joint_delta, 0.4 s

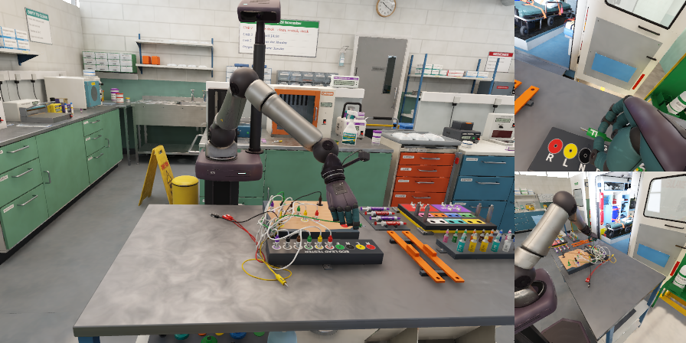R joints -17 51 32 78 105 -33 -80, 625 391 108, 5 31 -95, 99 -10 1, 0, tips 18 35 106, 19 55 108, 7 45 62, -10 43 55, -22 42 50. Torso joints 700. Base. Camera 1384 43 506, -95 9 -30, 7 100 5

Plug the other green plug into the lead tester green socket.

R425552510375528254207499t501508496i502492495m500500500r500500500l500500501 B500500500
